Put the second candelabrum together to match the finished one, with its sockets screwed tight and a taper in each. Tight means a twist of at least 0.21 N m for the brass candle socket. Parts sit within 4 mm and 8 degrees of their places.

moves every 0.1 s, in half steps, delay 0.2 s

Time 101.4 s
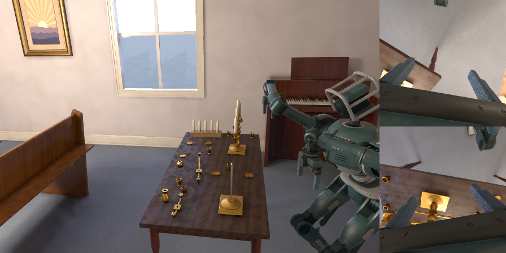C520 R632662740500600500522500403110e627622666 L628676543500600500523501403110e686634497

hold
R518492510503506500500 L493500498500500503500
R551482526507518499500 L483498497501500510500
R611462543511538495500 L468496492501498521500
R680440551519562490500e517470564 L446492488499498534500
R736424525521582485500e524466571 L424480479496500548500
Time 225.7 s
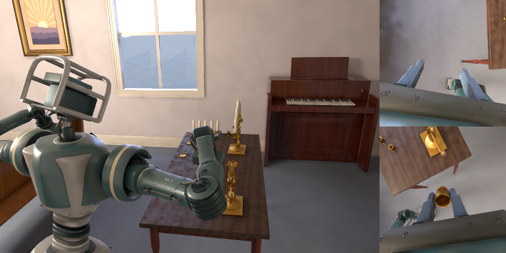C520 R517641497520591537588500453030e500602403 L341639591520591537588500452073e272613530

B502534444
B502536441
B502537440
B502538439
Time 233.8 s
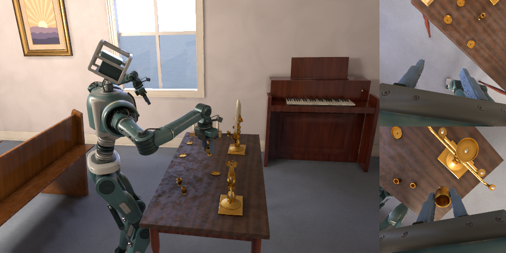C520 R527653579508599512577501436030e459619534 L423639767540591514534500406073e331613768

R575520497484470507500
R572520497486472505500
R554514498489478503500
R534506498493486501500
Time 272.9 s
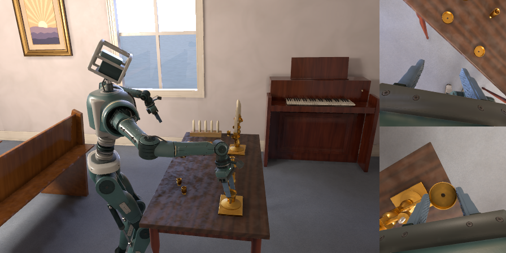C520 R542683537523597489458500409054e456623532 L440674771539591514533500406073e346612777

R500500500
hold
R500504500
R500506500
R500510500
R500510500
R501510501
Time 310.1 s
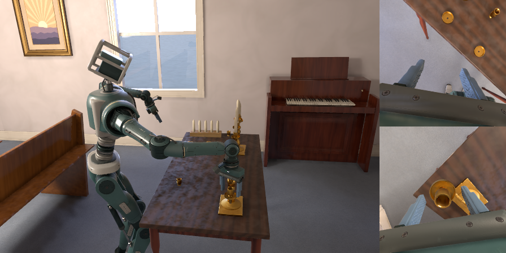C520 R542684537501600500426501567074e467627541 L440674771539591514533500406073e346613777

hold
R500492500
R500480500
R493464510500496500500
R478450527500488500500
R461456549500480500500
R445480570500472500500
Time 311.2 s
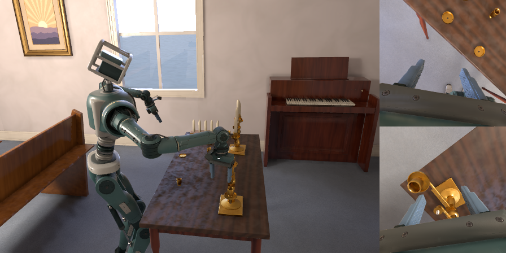C520 R529673554501600500412501547074e456621532 L440674771539591514533500406073e346613777

R435504582501464501500
R434504584501462501500
R434504584501464501500
R435504585501464501500
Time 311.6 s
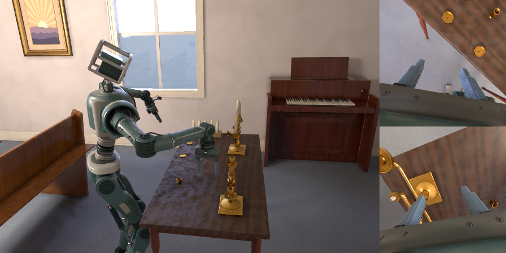C520 R513674575501600500402501517074e453620530 L440674771539591514533500406073e346613777

R436502584501464501500
R435502582501464501500
R435502582501464501500
R436502584501464501500e536522529
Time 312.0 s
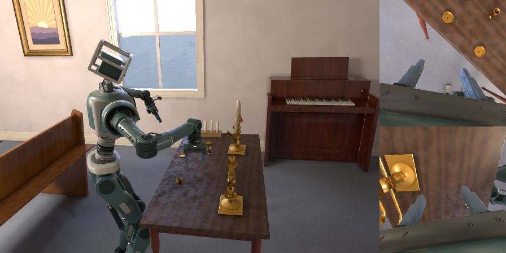C520 R500675591501600500400501494074e456623532 L440674771539591514533500406073e346613777

R436502584500464500500
R436502584500464500500
R435504582500464500500
R435502582500466500500
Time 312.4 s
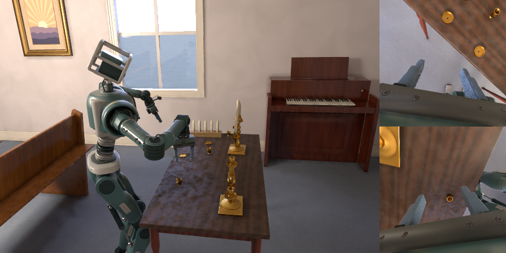C520 R484675612501600500407501463074e465629540 L440674771539591514534500406073e346613777

R436502584500466500500
R438502582501464501500e554524593
R436502584501464501500e554508598
R435500582500464500500e552496605
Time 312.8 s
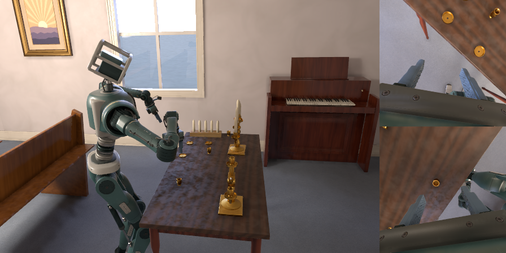C520 R470676631501600500420501440074e477637558 L440674771539591514534500406073e346613777

R435502582500464500500e548482612
R435502582500464500500e539478618
R435502582501464501500
R436502584501466501500e511490623
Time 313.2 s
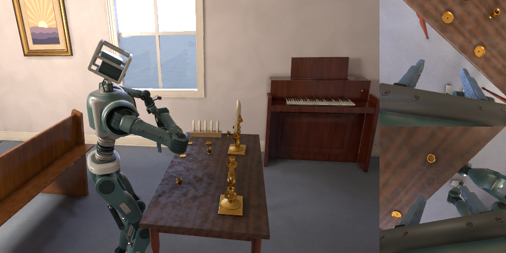C520 R458676647501600500437500422074e488635583 L440674771539591514534500406073e346613777

R438502582500466500500e504478622
R436502581500464500500e493486616
R439502575501466501500e481496604
R449502566501472501500
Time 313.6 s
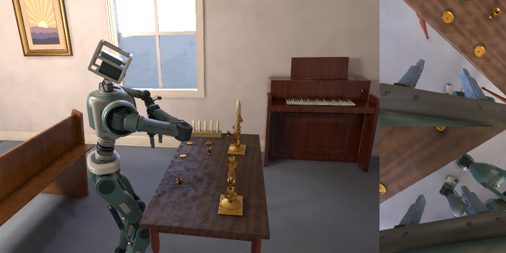C520 R442677668501600500464500407074e488632611 L440674771539591514534500406073e346613777

R460500553500478500500
R465500545500482500500
R475502532501486501500
hold
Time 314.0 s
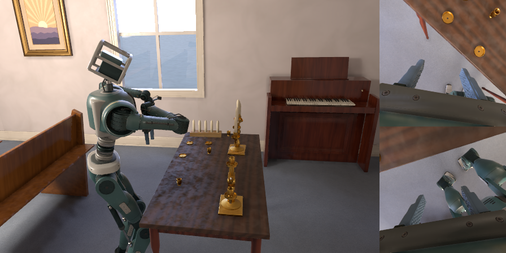C520 R433677679500600499480500402074e483632627 L440674771539591514534500406073e346613777

R499500501
hold
hold
B501501499
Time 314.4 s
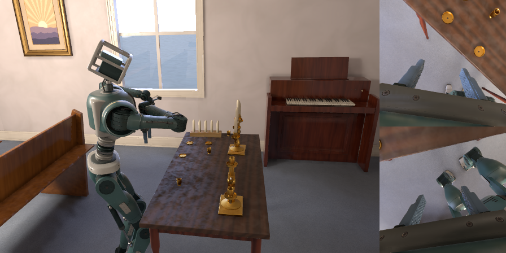C520 R431677682500600500484500401074e483632629 L440674771539591514533500406073e346613777

B502504497
B504507493
B506511489
B509516485
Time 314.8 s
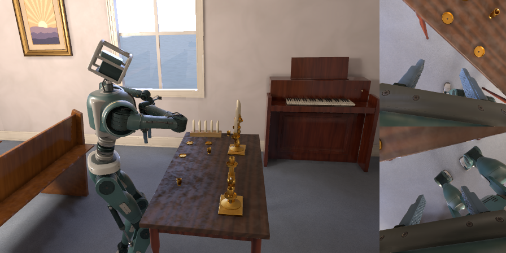C520 R431677683500600500483500401074e483632630 L441674772540591514533500406073e348613779

B511520481
B513522478
B515525476
B517528473
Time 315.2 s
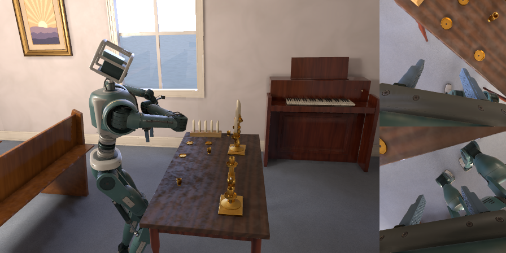C520 R435677690500600500478500403074e483632633 L450674778540591511527500404073e357613790

B518531470
B519532468
B520534467
B521535465
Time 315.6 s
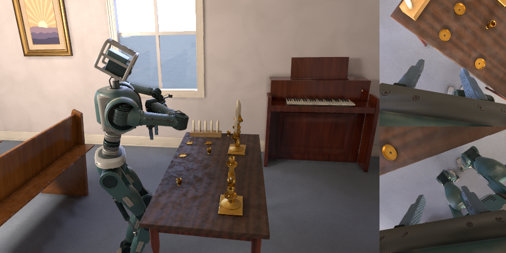C520 R442677700500600500469500405074e485632640 L465674787541591508518500402073e373613807

B522537464
B522537464
B522537464
B522536464
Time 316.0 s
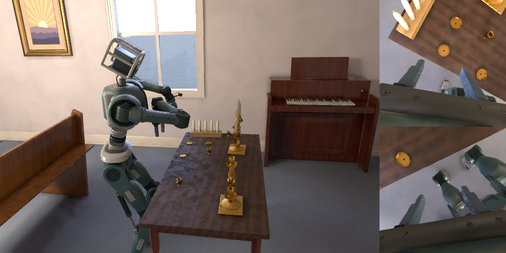C520 R450677710500600500460500408074e487632647 L482674794542591504509500400073e394613825

B521536465
B521535466
B520533468
B518531470
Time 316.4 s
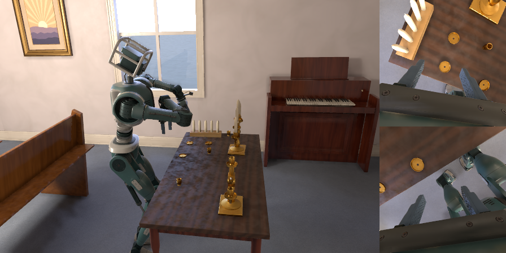C520 R461677721500600500450500413074e491632654 L501674801542591499498500400073e418613841

B517529472
B515526474
B514523477
B512520481
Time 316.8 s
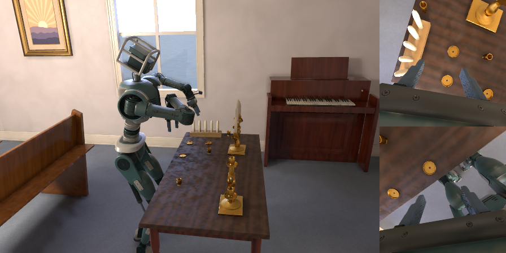C520 R471677729500600500442500419074e494632659 L520674805541591495488500401073e438613852

B509517484
B507513487
B505509491
B503505495
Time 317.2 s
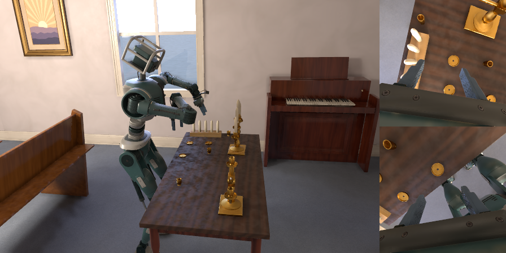C520 R477677733500600500438500422074e496632662 L528674806541591493483500401073e450613857

hold
hold
hold
R500506500 L500506500
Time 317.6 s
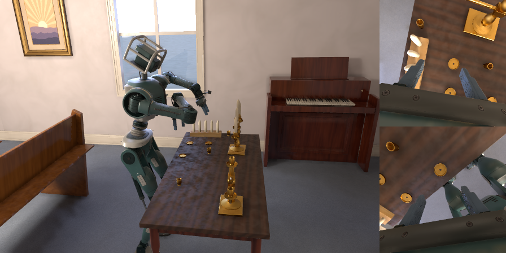C520 R478677734500600500437500422074e497632662 L531674806541591492482500402073e452613858

R500516500e500516500 L500518500e500516500
R500530500e500532500 L500530500e500534500
R500542500e500540500 L500540500e500540500
R500550500e499544499 L500550500e503540500
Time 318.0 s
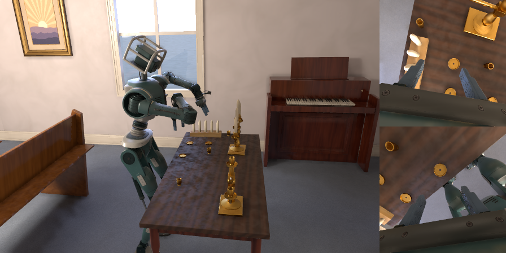C520 R478681734500600500437500422074e496635662 L531678806541591492482500402073e452616858

R500546500e499544499 L500548500e503540500
R500540500e500540500 L501540499e500538500
R500538500e500540500 L500538500e500540500
R500538500e500540500 L500540500e500540500
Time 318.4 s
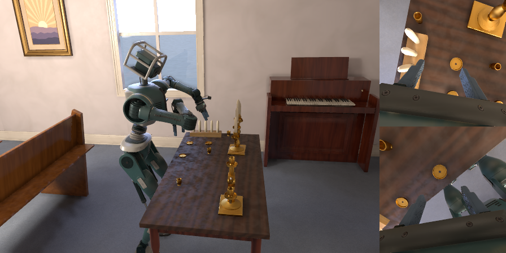C520 R478691734500600500437500422074e496645662 L531688806541591492482500402073e452625858

R500538500e500538500 L500538500e500538500
R500540500e500538500 L500538500e500538500
R500538500e500538500 L500538500e500538500
R500536500e500536500 L500536500e500538500
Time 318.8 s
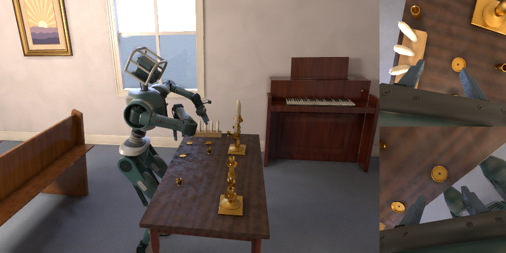C520 R478699734500600500437500422074e496654662 L531696806541591492482500402073e452634858

R500536500e500536500 L500536500e500538500
R500536500e500536500 L500536500e500536500
R500534500e500536500 L500536500e500536500
R500528500e501532501 L500528500e497536500
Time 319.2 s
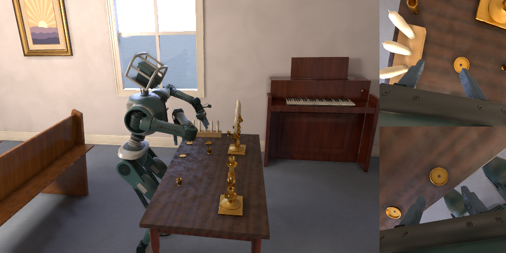C520 R478707734500600500437500422074e496662662 L531704806541591492482500402073e452642858

R500516500e503522503 L500516500e497528500
hold
hold
hold
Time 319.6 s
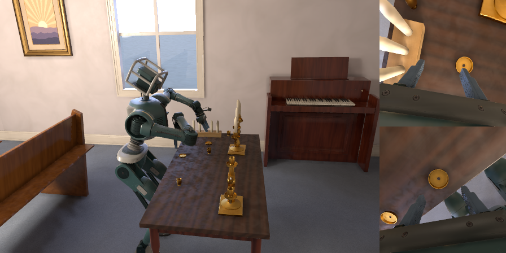C520 R478712734500600500437500422074e497667662 L531709806541591492482500402073e452648858

hold
hold
R503512500 L500488500
R506526500 L499472501
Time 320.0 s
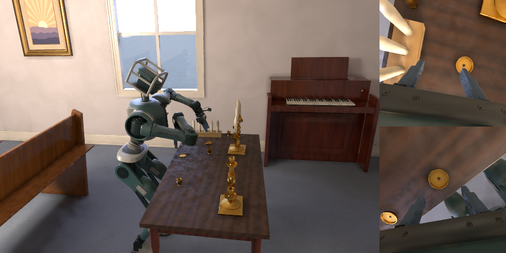C520 R478712734500600500437500422074e497666662 L531709806541591492482500402073e452647858

R510544502500502500500 L499450501
R513554502 L500430500
R511548500500502500500 L500414500
R507532499 L501408501
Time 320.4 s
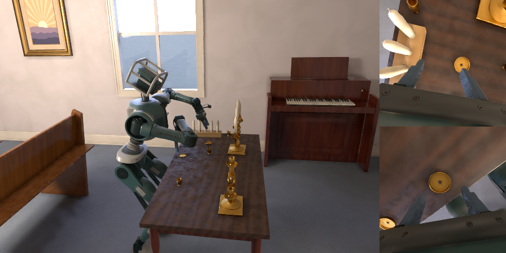C520 R480721734500600500436500423074e496670661 L531698806541591492482500402073e450647858

R503516500 L501412501
L500422500
L500444500
L500466500
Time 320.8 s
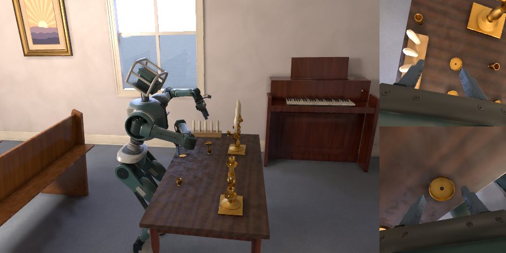C520 R481725734500600500436500423074e495672661 L530679807541591492482500402073e452647858

L500484500
hold
hold
hold
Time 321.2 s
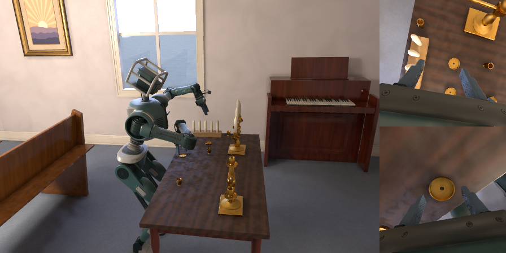C520 R481725734500600500436500423074e495672661 L530674807541591492482500402073e454647858

hold
hold
L503502500
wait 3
R503510497
R506522497
